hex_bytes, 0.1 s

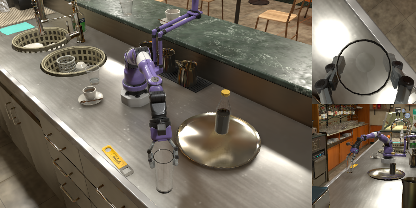R 2 696 681, 7 82 -57, -99 0 -12, 62. Camera 820, -2 57 82, 100 3 0

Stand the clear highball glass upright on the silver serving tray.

7E073075684180A7A45DD
